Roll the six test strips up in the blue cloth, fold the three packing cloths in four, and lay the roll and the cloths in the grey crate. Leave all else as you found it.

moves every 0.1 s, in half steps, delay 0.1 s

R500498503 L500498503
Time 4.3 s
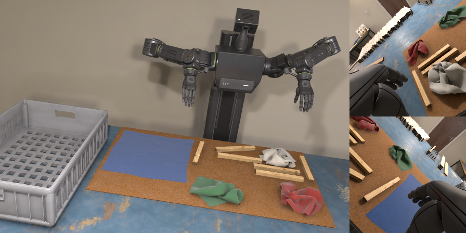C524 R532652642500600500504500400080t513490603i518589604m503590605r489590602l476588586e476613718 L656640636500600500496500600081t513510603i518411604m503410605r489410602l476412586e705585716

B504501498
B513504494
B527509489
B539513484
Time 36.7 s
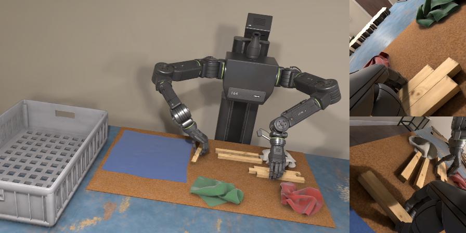C524 R546695601500600500600500492014t513525605i517553606m503552605r489549602l477548592e495630665 L622695573500600500508500600055t513493605i517425607m503426606r490426602l477425592e683618632

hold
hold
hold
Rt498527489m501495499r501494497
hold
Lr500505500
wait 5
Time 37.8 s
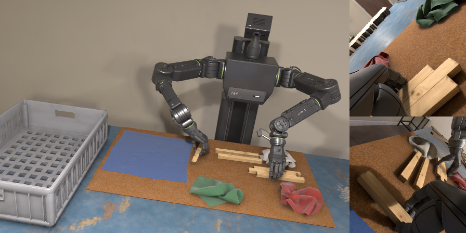C524 R546695601500600500600500492014t513525605i517553606m503552605r489549602l477548592e495630665 L622695573500600500508500600055t513493605i517425607m503426606r490426602l477425592e683618632

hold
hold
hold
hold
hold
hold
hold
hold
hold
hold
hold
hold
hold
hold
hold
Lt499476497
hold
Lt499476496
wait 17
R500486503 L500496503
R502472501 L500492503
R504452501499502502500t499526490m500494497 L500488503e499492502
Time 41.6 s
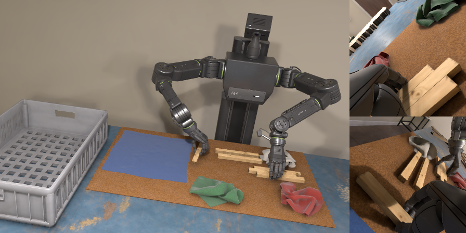C524 R546694601500600500600500492014t512525605i517553606m503552606r489549602l477548592e495630665 L622695573500600500508500600055t513493605i517425607m503426606r490426602l477425592e683618632

R510440500499508502500 L502484501e499490502
R520442497500518500500 L502480501e500488503
R529456494500528500500 L500476503e499488502
R537474492500536500500t500527489m500496498r501494498 L500472503e500486503
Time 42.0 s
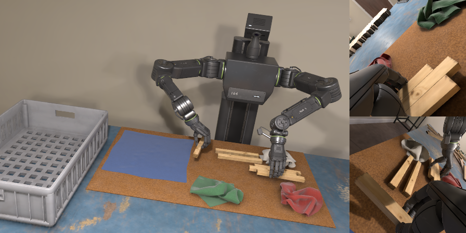C524 R548685600500600500599500486014t512524605i517552605m503551605r489549602l477548592e494627667 L622693573500600500508500600055t513493605i517425607m503426606r490426602l477425592e683617632

R541486490500538500500 L502468501e502484504
R541494490500540500500 L503464502e504482505
R541498490498538499500 L503462502e505482506
R540498492498538499500e514474488 L508460503e507480507
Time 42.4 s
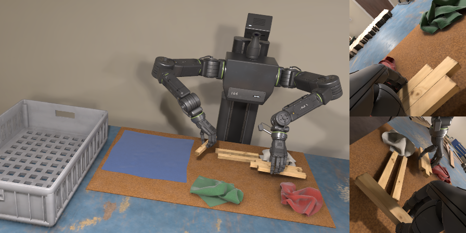C524 R555683598500600500593501464014t512525605i517552605m503551605r489549602l477548592e495623666 L622687573500600500508500600055t513493605i517425607m503426606r490426602l477425592e684614633

R541498490498538499500e518468486 L509458504e507478507
R541498490500540500500 L514460505i499503501
R540498489500540500500 L518462506
R540498489500540500500 L522466503i500504501
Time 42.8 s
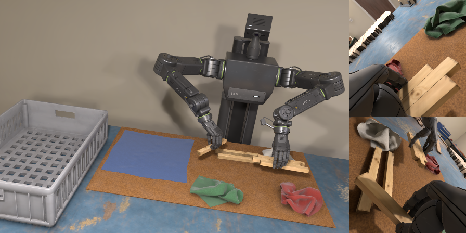C524 R561683596500600500582500443014t512525605i517552605m503551605r489549602l477548592e497618664 L623681574500600500508500600055t513493605i517424608m503426606r490426602l477425592e686610635

R540498492500538500500 L524468505
R540498492500538500500e530480475 L523472506
R540498492500538500500e527494475 L523472506
R540496489498540499500e527508472 L521474505
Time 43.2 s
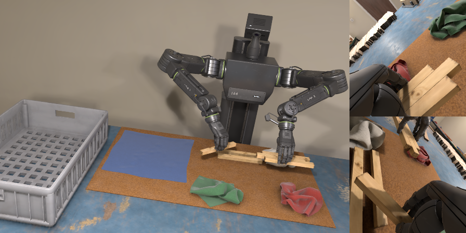C524 R568683594500600501567501426014t512525605i517552605m503551605r489549602l477548592e502612660 L627676574500600500508500600056t513493605i517423608m503426606r490426602l477425592e690608637

R539498491500540500500e531506470 L519476504
R540498489498540499500 L518478506
R541498490500540500500 L517478504
R541496490498540499500 L517480504t500476497
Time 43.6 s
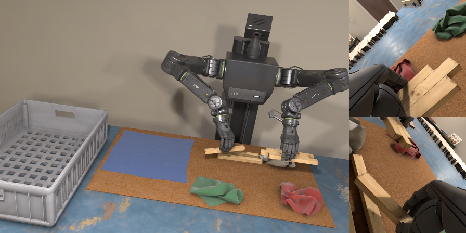C524 R575683592500600501548501412014t512525605i517552605m503551605r489549602l477548592e507612656 L631672575500600500508500600056t513493605i517423608m503426606r490426602l477425592e693606639

R539498491498540499500 L515482503
R537500492498538499500t501527489r501494497 L514484505
R536500491500534500500 L512486504
R535502493500530500500 L511486505
